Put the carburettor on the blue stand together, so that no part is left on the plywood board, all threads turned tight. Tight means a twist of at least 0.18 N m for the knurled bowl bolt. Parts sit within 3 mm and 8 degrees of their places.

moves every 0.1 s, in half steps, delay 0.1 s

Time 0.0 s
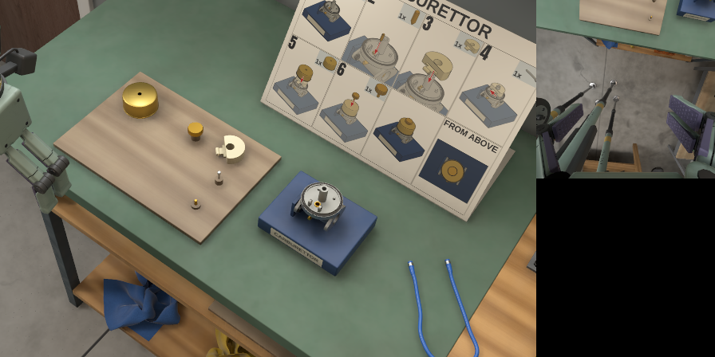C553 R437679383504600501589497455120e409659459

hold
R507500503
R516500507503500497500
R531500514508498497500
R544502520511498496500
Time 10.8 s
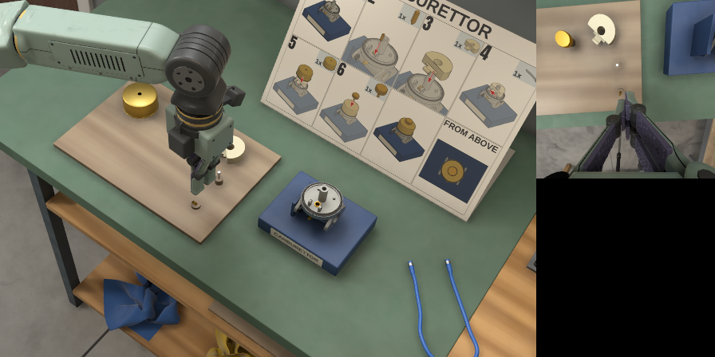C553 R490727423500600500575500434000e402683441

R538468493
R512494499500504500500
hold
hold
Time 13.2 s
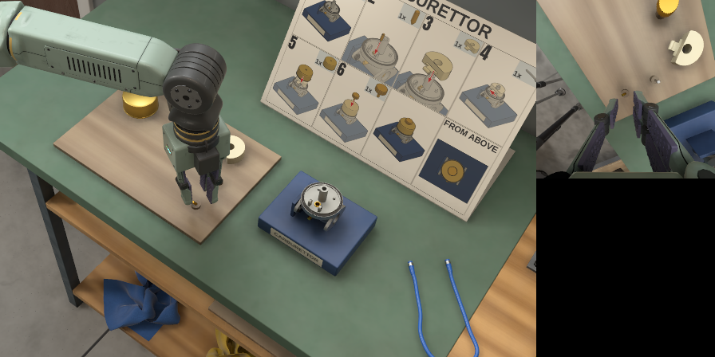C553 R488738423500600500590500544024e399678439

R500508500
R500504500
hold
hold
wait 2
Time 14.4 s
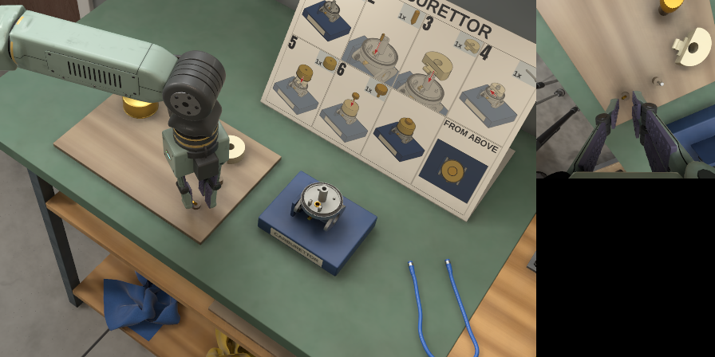C553 R488741423500600500590500544021e399680439

R500512500
R500508500500498500500
hold
R500500500500500500479
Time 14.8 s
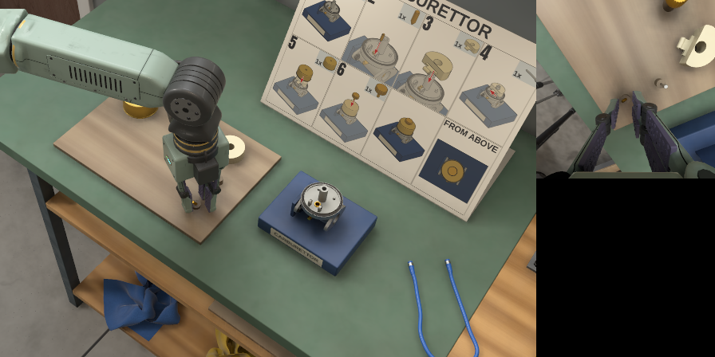C553 R488744423500600500589500545021e399681440

hold
R500500500
hold
hold
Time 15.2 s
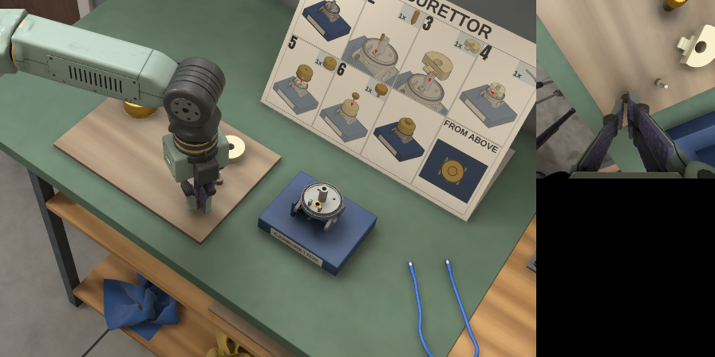C553 R488744423500600500589500545004e399681440

R500496500
R500490500
R500478500500502500500
R500468500500504500500
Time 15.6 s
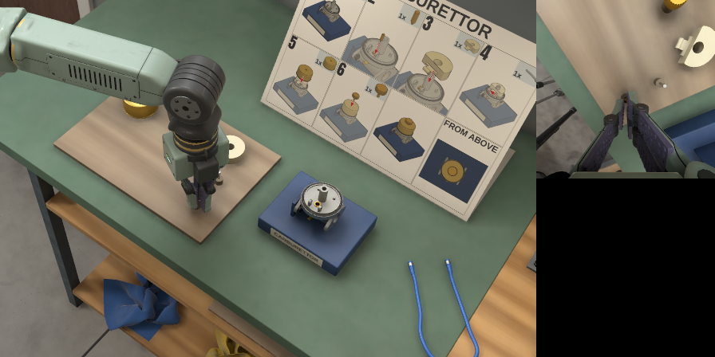C553 R488742423500600500589500545004e399680440

R503460499500512500500
R507454499500522500500
R515448496499534502500e521494498
R523446493499542502500e530498501
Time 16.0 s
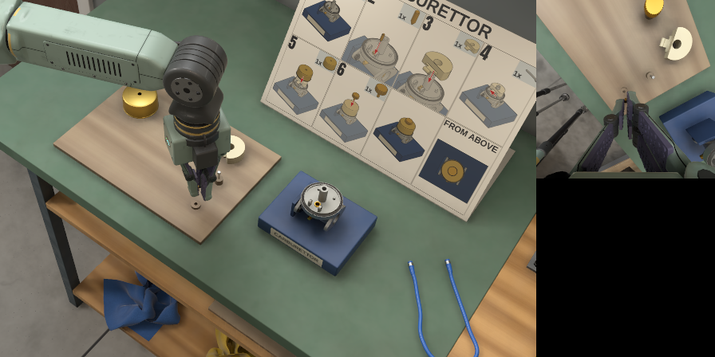C553 R489733423500600500594500533004e399677439

R535446492500554500500
R544452491500560500500
R551460488500564500500
R556466488500568500500
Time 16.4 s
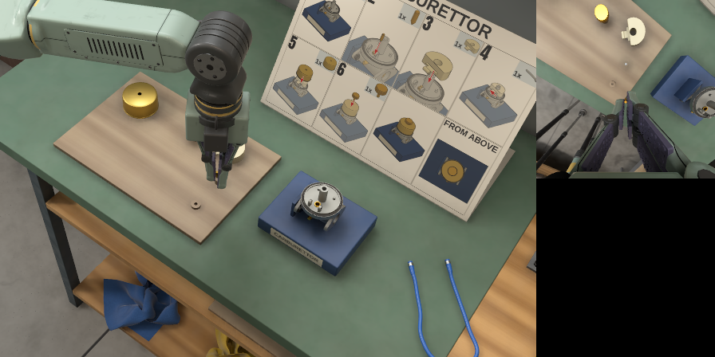C553 R497721421500600499600500491004e408677438

R558476489501568498500
R563480487501570498500
R565486488501568498500
R567490488500566500500
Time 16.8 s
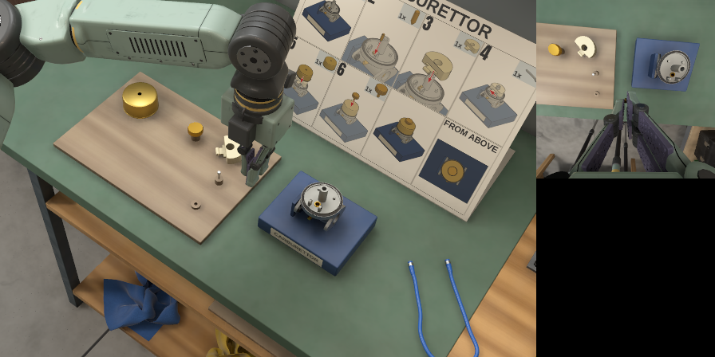C553 R510716419500600499582500442004e423677437

R565498488501558498500
R560502488501550498500
R555506490501540498500
R550510492501528498500
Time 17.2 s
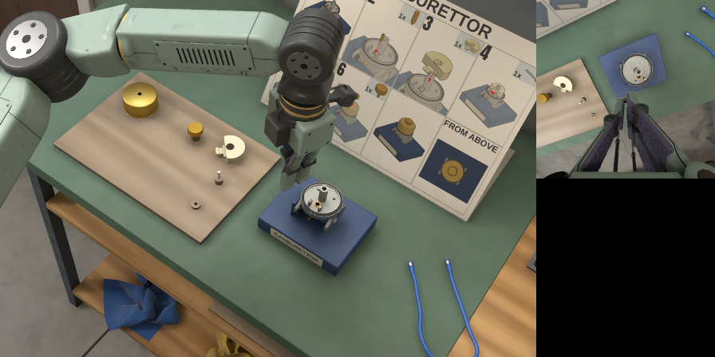C553 R524715416499600499551500414004e438679433

R541514492501518498500
R531514494
R517514497
R505514498500500500500
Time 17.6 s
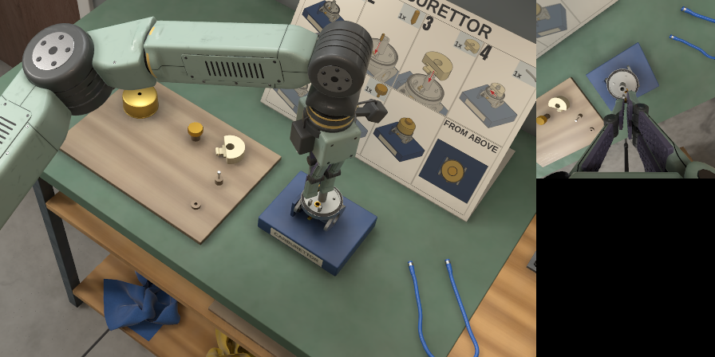C553 R532718415500600500541500409004e446681429

R500512500
R500508500
hold
hold
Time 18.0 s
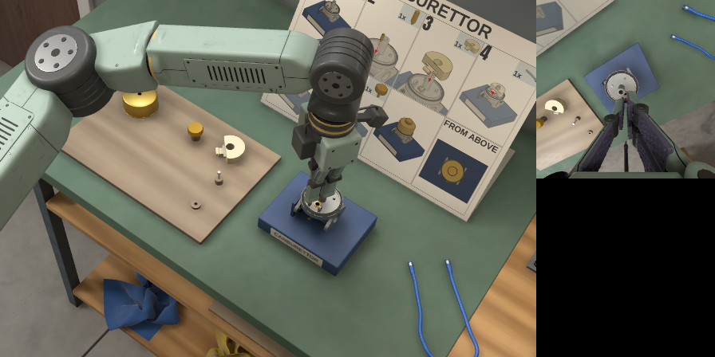C553 R533720414500600500541500409004e447682429

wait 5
R499506502
R499512502
R499514502
R500514500
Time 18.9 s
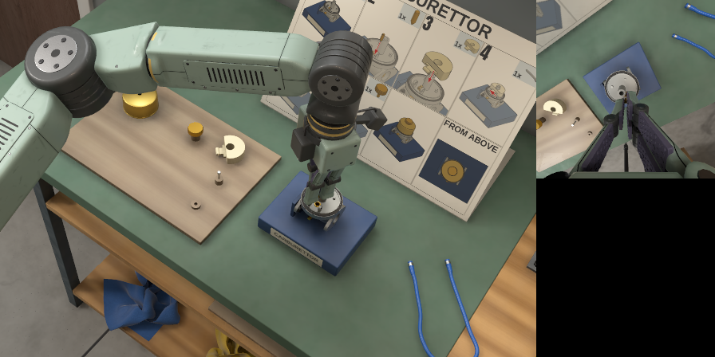C553 R532722415500600500541500409004e446683430

R501514498
R500512500
R500510500
R500508500
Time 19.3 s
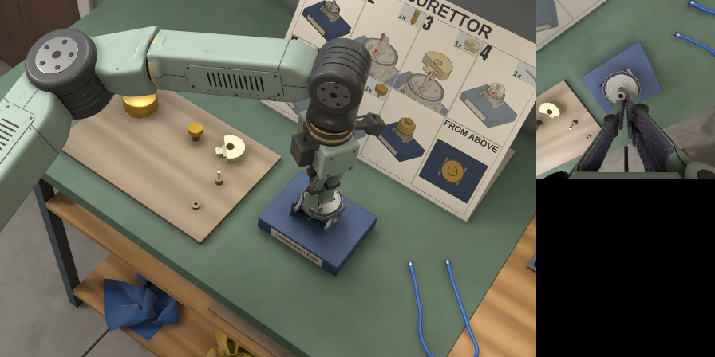C553 R533725415500600500541500409004e446684430

hold
hold
hold
R500500500502500501500
hold
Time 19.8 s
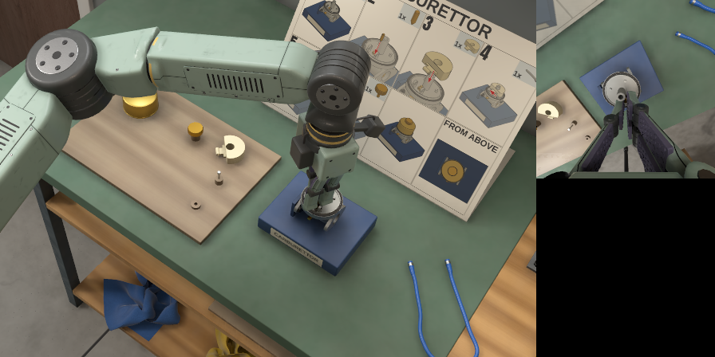C553 R533726415500600500541500409004e446685431

R500500500
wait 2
R500500500500500500510
R500500500500500500506
hold
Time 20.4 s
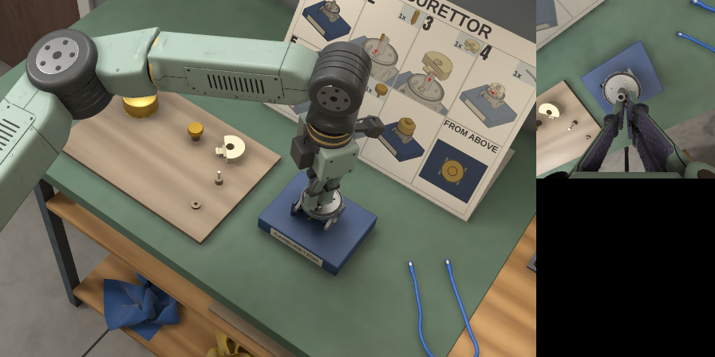C553 R533726415499600500541501409005e446684430

hold
R500498500
R500492500
R499482497
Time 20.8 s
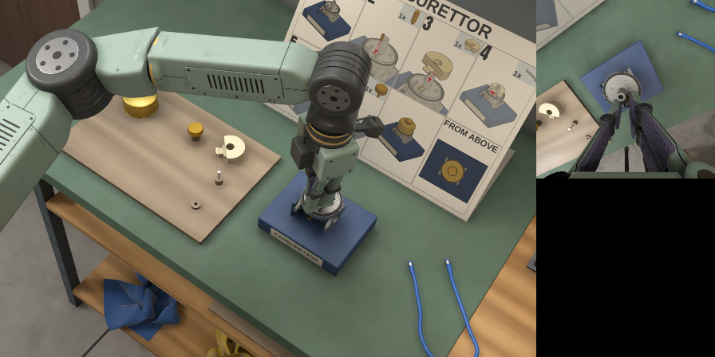C553 R532725415499600500541501409012e446684430

R496472494e502492496
R493464490500500500528e500488496
R489460486e498482495
R488460483
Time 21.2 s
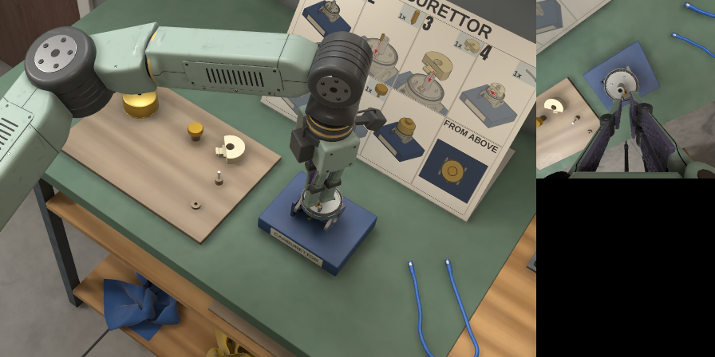C553 R532720414500600500541501409012e446682430

R490466484
R492474488
R494484493
R497492497
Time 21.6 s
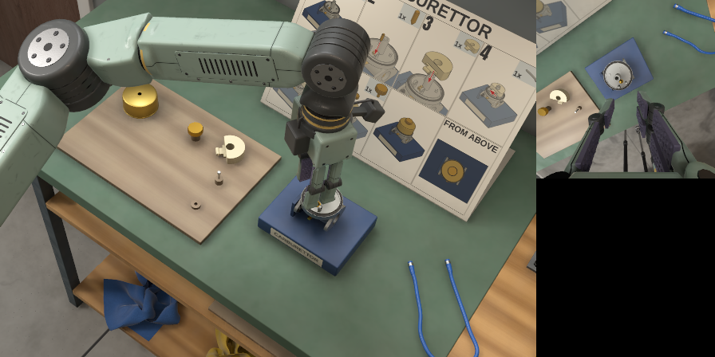C553 R529712410500600501541501409040e446678429

hold
hold
R493500510500502500526
R486500520
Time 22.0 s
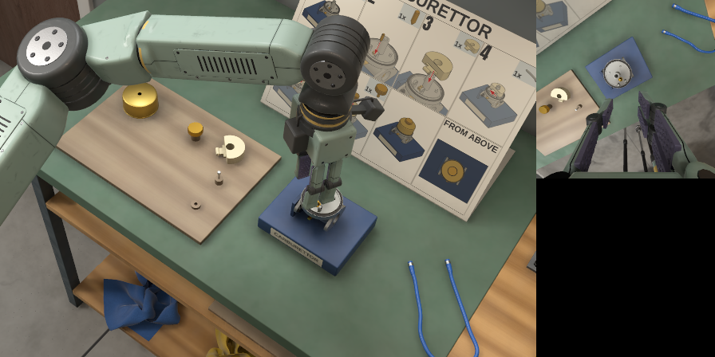C553 R529711410499600500541501409040e445678428

R479506532500504500500
R472512542500506500500
R464518554500508500500
R459524562500510500500e447506524
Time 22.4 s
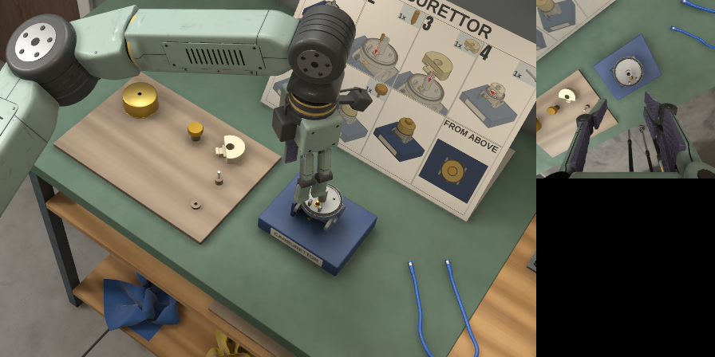C553 R524712416500600501538501407063e440679432

R452532573500516500500e436500524
R448538580500518500500e434512525
R446546581500518500500
R447550579498518499500
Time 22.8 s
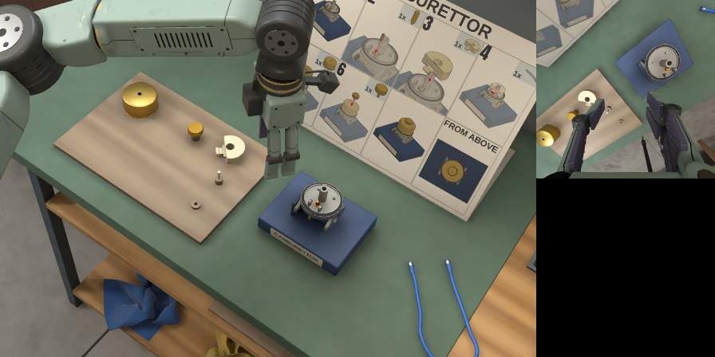C553 R514719432500600501528501404066e427681437

R454548567498516499500
R464548556500512500500
R471546544502508501500
R478542534502506501500
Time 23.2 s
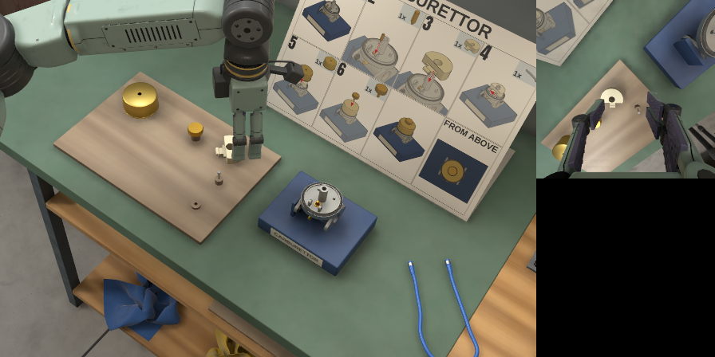C553 R504730447501600500516500401066e416688441

R486532522
R492524514
R496514505500500500500
hold
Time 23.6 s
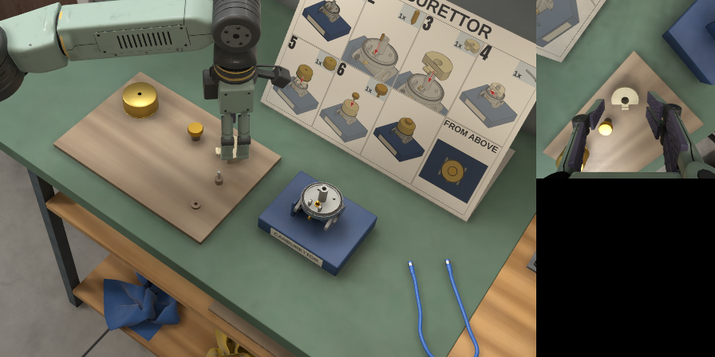C553 R500738453500600500513500401066e412692443

R500500500
hold
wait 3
R498512499500500500497
R498524499500498500500
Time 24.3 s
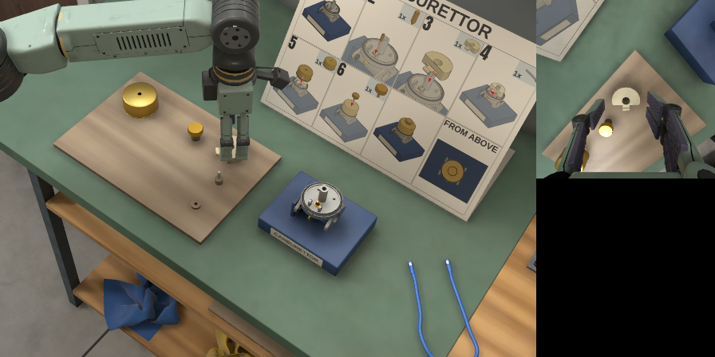C553 R500738453500600500513500401066e412693443

R498530499
R500528500500500500481
R500518500
R500510500
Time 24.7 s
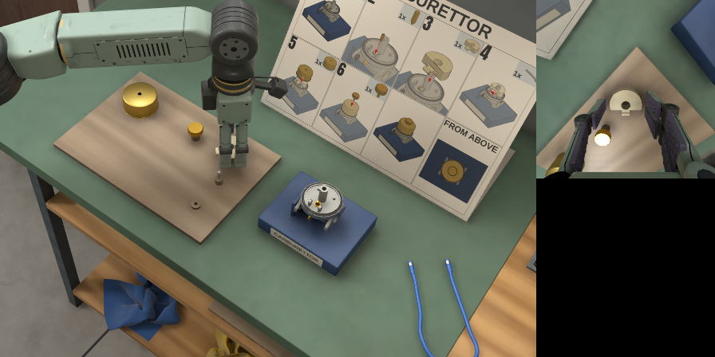C553 R500744453500600500514500401060e411695443

hold
hold
R500498500
R500492500
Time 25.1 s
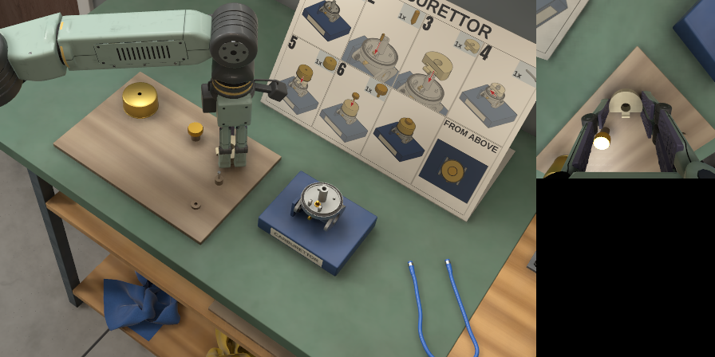C553 R500745453500600500513500401049e411696443

R500478500500498500500
R501464498500496500500
R504450495500492500500
R510440492500484500500
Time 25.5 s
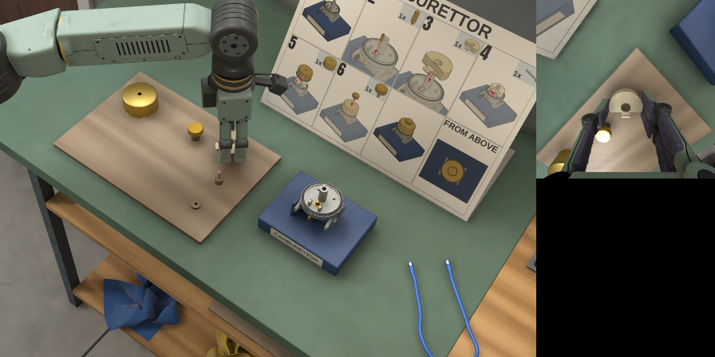C553 R500741453500600500515500401049e411693443

R520432480499474502500
R532428468500468500500
R547430453500460500500
R561438442500454500500
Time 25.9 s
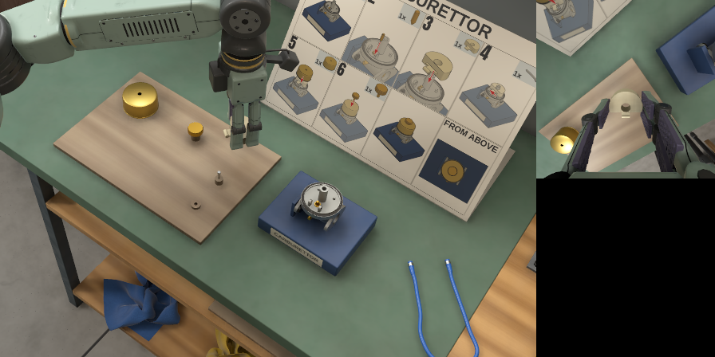C553 R504726449500600500532500405049e416685440

R569454435500452500500
R574468428500452500500
R571482431500458500500
R567492434501462498500
